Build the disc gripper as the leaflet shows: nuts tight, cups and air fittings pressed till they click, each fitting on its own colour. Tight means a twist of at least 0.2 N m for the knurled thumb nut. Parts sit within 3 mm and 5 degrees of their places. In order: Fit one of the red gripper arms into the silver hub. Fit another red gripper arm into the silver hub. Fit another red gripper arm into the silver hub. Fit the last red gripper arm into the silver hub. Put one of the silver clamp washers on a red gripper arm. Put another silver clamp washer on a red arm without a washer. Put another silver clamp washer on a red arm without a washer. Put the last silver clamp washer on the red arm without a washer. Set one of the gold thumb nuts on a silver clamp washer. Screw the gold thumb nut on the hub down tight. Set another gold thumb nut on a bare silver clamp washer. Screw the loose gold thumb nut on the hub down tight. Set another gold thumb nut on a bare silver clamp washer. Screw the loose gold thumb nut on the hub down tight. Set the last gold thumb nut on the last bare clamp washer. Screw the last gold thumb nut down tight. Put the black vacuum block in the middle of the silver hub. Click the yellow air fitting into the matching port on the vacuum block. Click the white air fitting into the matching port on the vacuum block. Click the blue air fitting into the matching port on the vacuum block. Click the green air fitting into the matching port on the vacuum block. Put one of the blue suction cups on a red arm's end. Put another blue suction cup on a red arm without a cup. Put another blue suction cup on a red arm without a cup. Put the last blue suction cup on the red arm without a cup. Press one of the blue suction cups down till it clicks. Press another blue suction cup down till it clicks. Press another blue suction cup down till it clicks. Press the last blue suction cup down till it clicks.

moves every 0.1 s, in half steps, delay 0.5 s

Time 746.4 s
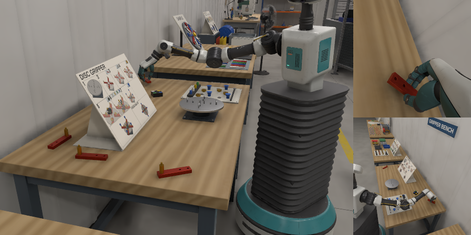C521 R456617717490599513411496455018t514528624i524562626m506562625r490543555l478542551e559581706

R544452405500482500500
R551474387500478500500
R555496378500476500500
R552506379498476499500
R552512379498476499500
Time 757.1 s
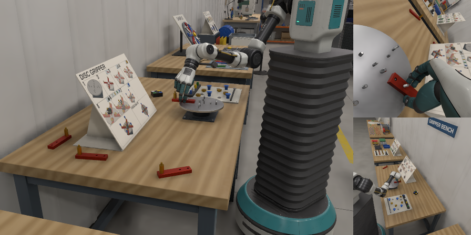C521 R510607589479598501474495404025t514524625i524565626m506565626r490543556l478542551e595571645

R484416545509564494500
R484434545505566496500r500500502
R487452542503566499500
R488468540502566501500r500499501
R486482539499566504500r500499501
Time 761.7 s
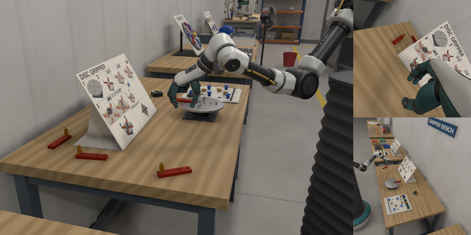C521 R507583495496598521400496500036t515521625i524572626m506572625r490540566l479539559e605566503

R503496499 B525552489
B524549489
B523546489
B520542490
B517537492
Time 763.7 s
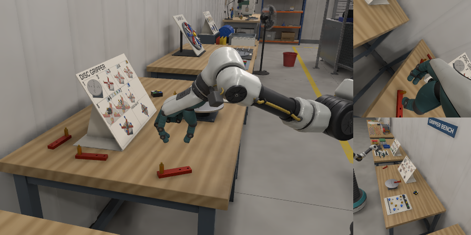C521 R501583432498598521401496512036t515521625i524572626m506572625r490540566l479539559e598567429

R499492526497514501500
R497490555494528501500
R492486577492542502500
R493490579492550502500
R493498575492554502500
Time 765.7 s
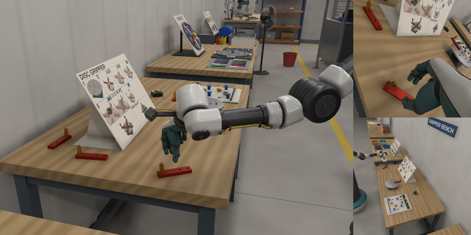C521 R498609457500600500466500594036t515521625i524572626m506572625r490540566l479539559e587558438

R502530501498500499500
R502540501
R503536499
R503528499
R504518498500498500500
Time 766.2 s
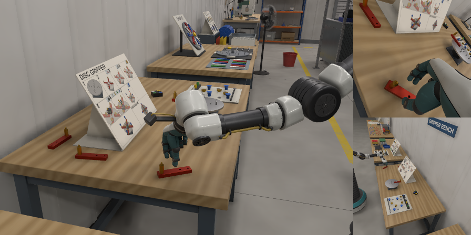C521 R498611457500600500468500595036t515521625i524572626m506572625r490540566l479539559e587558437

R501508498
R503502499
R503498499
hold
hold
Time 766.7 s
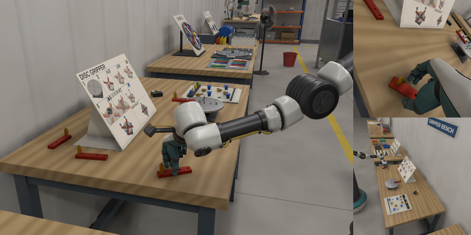C521 R498620458501600500468501595036t515521625i524572626m506572625r490540566l479539559e585556437

hold
R503498499t500506500i500494500m500495500
hold
Rt500506500i500494500m500495500
Rt500505500i500493500m500495500
Rt500506500i500494500m500495500
Rt500503499i500493499m500495500
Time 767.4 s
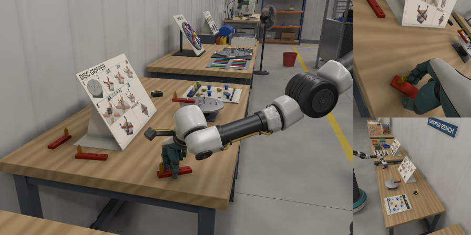C521 R498622458501600500467501595036t515521625i524572626m506572625r490540566l479539559e585555437

Ri500497499m500499500
Rt501511497i499494498m500496498r500500499l500501499
R504496498t502520494i498491497m500493497r500500497l500500498
R504492498t502526492i498487496m499490496l501500497
R504484498t502524492r500500497l501500497
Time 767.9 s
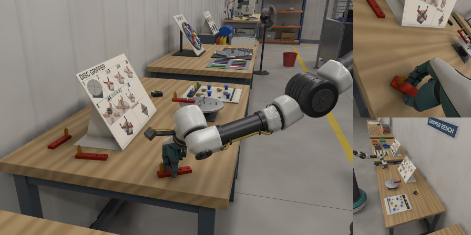C521 R498622458501600500467500595021t515528625i524564626m506564625r490540566l479539559e585555437

R504476498r500500497
R503472499m500489495r500500497l500500498
R503474499r500500497l500500498
R503480499
Rt503523492r500501497l500501498
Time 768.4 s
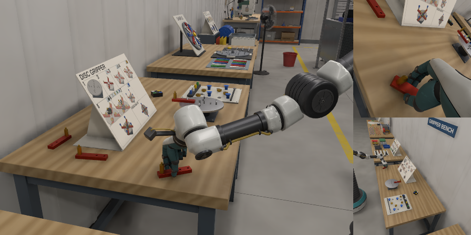C521 R498622458501600500467501595018t515530624i524563626m506563625r490540563l479539557e585555437

hold
hold
Rr499501498l500501499
hold
R503494499
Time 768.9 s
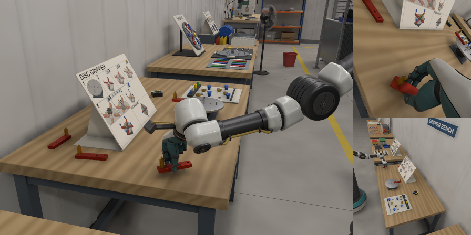C521 R498617458501600500467501595018t515529624i524563626m507563625r491540559l479539554e586557438

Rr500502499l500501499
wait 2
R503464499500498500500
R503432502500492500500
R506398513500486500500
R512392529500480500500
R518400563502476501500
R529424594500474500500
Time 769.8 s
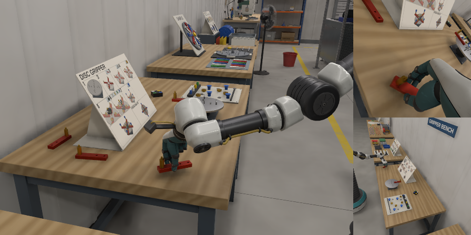C521 R498617458501600500467501595018t515530624i524563626m507563625r490543556l478542551e586557438

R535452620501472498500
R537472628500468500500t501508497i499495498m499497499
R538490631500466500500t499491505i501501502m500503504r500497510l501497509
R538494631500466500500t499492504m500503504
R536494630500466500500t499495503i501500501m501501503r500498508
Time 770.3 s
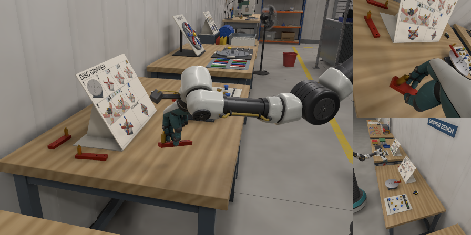C521 R499596463500600500456500590011t516534623i523557624m507564625r490543556l478542551e590562444

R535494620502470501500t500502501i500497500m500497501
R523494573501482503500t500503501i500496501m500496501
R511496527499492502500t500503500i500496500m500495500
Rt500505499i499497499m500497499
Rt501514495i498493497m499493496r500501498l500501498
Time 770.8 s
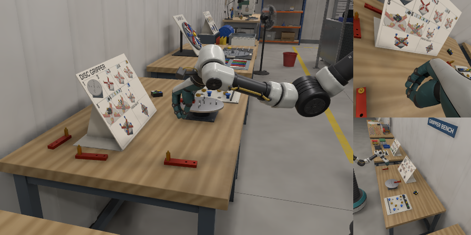C521 R507590495501600500433501575001t515540623i524555625m506556624r490540563l479539558e601567475

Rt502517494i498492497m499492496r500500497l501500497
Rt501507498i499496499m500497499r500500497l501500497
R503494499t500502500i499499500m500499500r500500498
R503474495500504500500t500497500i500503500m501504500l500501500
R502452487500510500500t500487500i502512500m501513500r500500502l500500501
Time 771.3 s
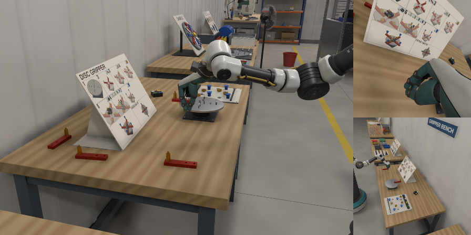C521 R511590511500600500423500564000t515541624i524551625m506552626r490540566l479539560e609561495

R500444457500522500500t500480500i502519501m500519500l500500502
R499456425500534500500t500481500i500518500m500517500
R498478398500542500500r500500502l500500502
R498496388501546498500
R498508395501540498500
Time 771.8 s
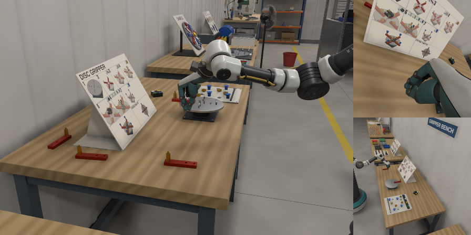C521 R512589511500600500424500565000t515543624i524552626m506552625r490540562l479539557e609561495

R499506408500532500500
R503504445500518500500
hold
R504498498
hold
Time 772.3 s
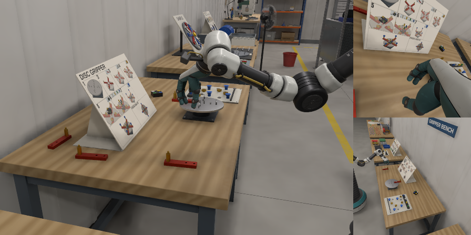C521 R511581494500600500444500583035t515522624i524572626m506572625r490540565l479539559e599566474

hold
hold
hold
R502496497
hold
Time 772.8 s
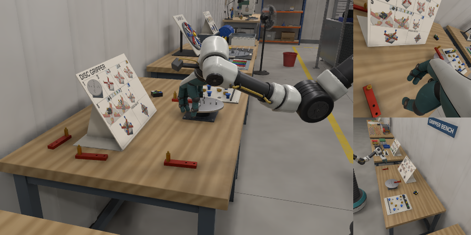C521 R511583482500600500457500590036t515521624i524572626m506573625r490540566l479539560e596567460

hold
hold
B502501497
B510503486
B521505471
B531507458
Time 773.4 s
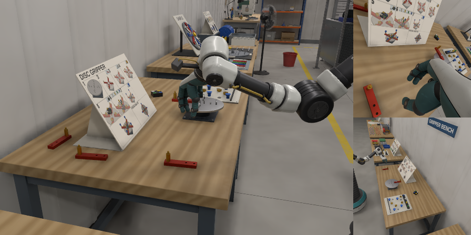C521 R511583481500600500457500590036t515521624i524572626m506573625r490540566l479539560e596567460

R492502494 B537508451
B537508451
B531507458
B522505470
B510502486
hold
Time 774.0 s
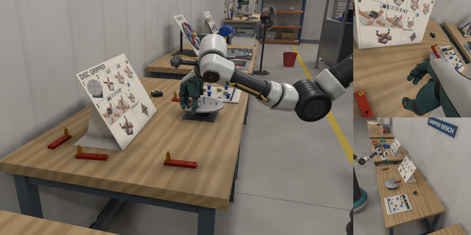C521 R511582489499600500464500593036t515521624i524572626m506573625r490540566l479539560e593567461

hold
hold
hold
hold
hold
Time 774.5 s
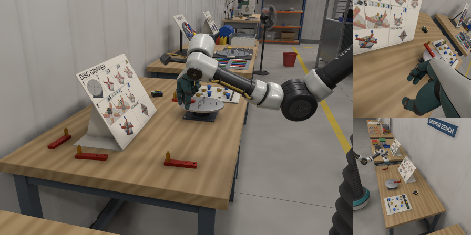C521 R508583501500600500476500597036t515521624i524572626m506573625r490540566l479539560e589567464

hold
hold
hold
hold
R494494472500504500500
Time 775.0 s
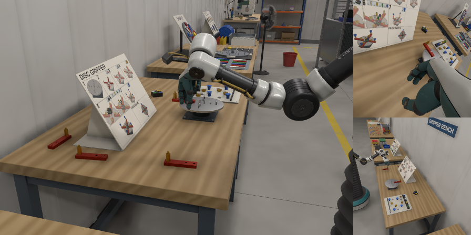C521 R509583501500600500476500597036t515521624i524572626m506573625r490540566l479539560e588567463

R489490445500510500500
R482486416500516500500
R479488402500522500500
R476506392500528500500
R478532399502532501500
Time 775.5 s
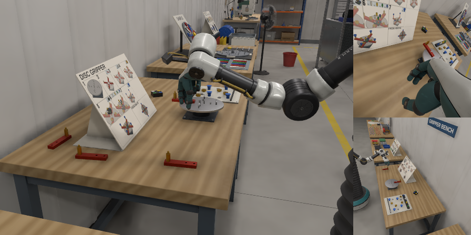C521 R509583501500600500476500597036t515521624i524572626m506573625r490540566l479539560e588567464

R485568425500532500500
R493594457500532500500
R498602482500528500500
R502592494500522500500
R502576497499514502500
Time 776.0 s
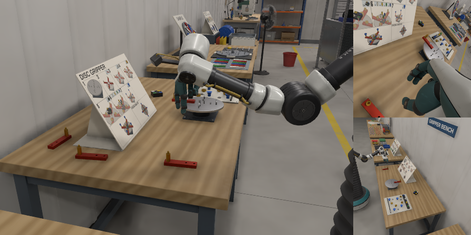C521 R505582482500600500490500600036t515521624i524572626m506573625r490540566l479539560e581564447

R504560498499508502500
R502532497
hold
hold
hold
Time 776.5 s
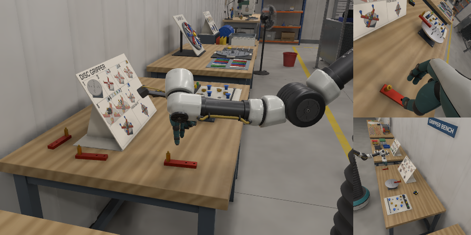C521 R503603471500600500515500599036t515521624i524572626m506573625r490540566l479539560e579561438

hold
hold
R503496499
R502496501
hold
hold
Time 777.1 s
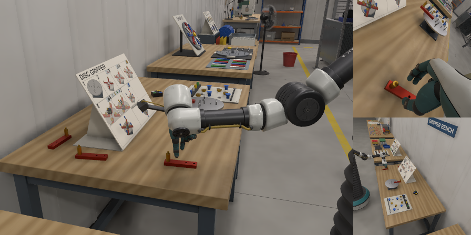C521 R503611471500600500519500598036t515521624i524572626m506573625r490540566l479539560e579561438

hold
R504512498
R504530498
R506540499
R503538499
R501528498
R502518497
R502508497
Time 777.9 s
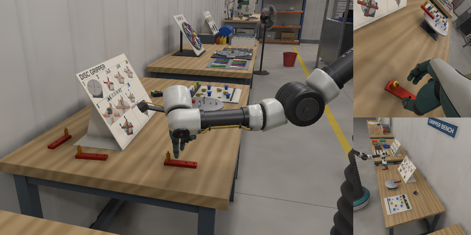C521 R503613472500600500519500598036t515521624i524572626m506573625r490540566l479539560e579561438

R504504498
hold
hold
Rt500505500i499494500m500496500
R501498498
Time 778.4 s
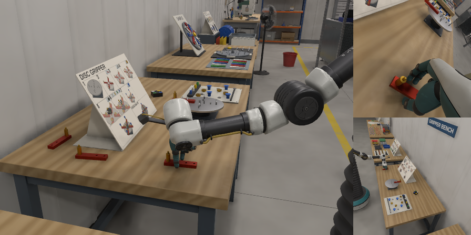C521 R503621471500600500519500598036t515521624i524572626m506573625r490540566l479539560e578560438

Ri500494499m500496500
Rt500503500i500494499m500496500
Rt500503500i500495500m500496500
Rt500503500m500496500
Rt500504500i500502500m500496500
Rt500499500m500496500
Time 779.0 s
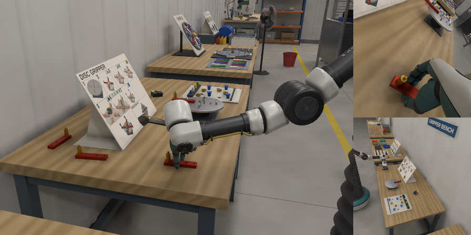C521 R503622472500600500519500598028t515525624i523568626m506569625r490540566l479539560e578560438

R503496499t500501500i500498500m499500500
R503492499t501510498i499493499m500496498r500500499l500500499
R503484499t502519495i499489498m500493497r500500497l500500497
R501478498t502523492i498489496m500490495
R501472498i498489496m499490496r500500497l501500497
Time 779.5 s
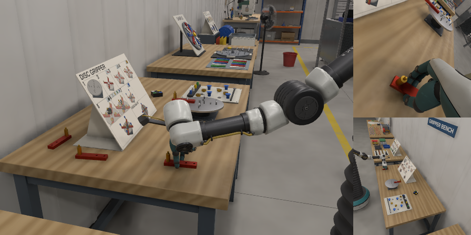C521 R503622471499600500519500598022t515527624i524565625m506564625r490540566l479539560e578560438

R502472497t502522493i498487496m499489496r500500497l501501498
R504480498l501501498
R504490498501502498500r500500497l500500498
hold
Rt502523492r500501497l500500498
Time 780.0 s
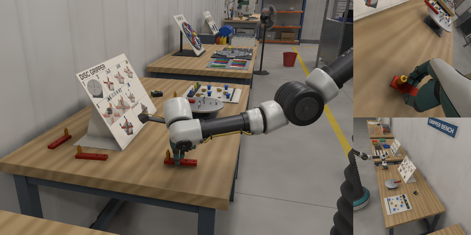C521 R503620472500600500519500598018t515529624i523563625m507563625r490540563l479539557e578561438

hold
R501480498502496501500
R501450498502488501500r499501498l500501499
R504418505500480500500
R507394514500470500500
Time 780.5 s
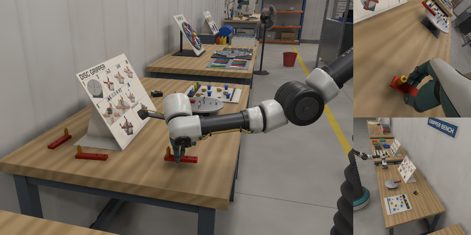C521 R503617471500600500520500598018t515529624i524562626m506563625r491540559l479540554e578561438

R514392543500462500500r500502499l500501499
R523408578500454500500
R530434609500448500500
R532462622502444501500
R533480630502442501500
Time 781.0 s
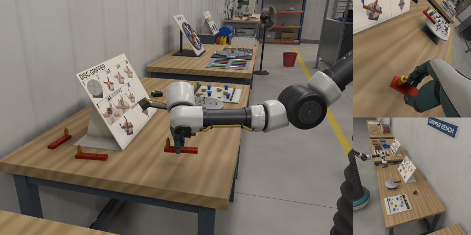C521 R503607472500600500510500599018t515529624i524562626m506563625r490542556l478541552e580563438

R535490631502440501500
R535492631500440500500
R534494629499440502500
R534494629499440502500
R536496630499442502500
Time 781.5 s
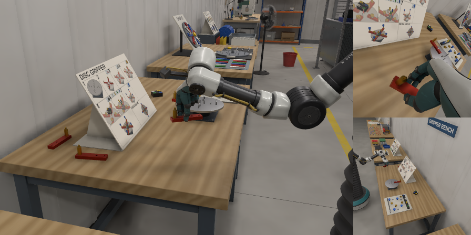C521 R508591495499600500469499595018t515529624i524562626m506563625r490543556l478542551e590570456

R535496631499444502500
R537494633499448502500
R534500626501456503500
R530512614501464503500
R521532584499472502500
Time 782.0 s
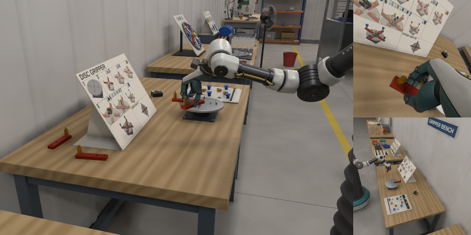C521 R516590528499600500426500567018t515529624i524562626m506563625r490543556l478542551e610563494

R513546545499482502500
R506544513500490500500
R504522501502496501500
R502502497
hold
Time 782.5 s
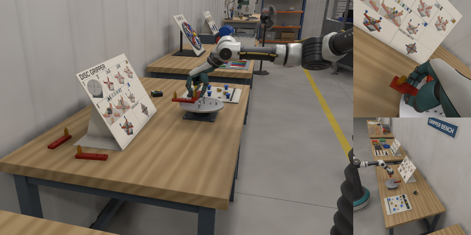C521 R523592558499600499406499533018t515529624i524562626m506563625r490543556l478542551e619542514

hold
hold
hold
hold
R503494495
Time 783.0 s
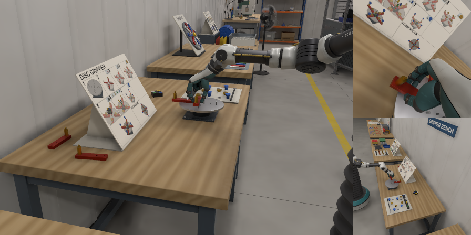C521 R524600562498600498404499527018t515529624i524562626m506563625r490543556l478542551e614544511

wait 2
R502496497
hold
R502498497
R502502497503502499500
R503506495503504499500
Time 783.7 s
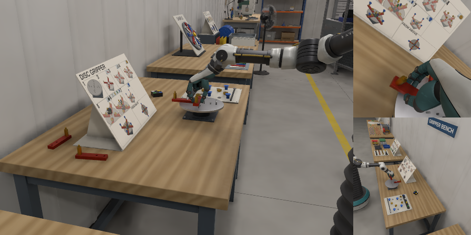C521 R524599562498600498404499527018t515529624i524562626m506563625r490543556l478542551e614544511

R503508495
R502508497
R502508497
R502508497
R502508497
R502508497
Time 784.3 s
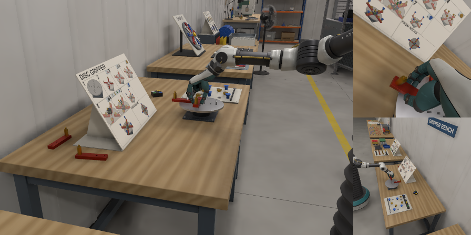C521 R524601562498600500404499528018t515529624i524562626m506563625r490543556l478542551e614545511

R502508497
R502508497
R502506497
R502504497
R502502497
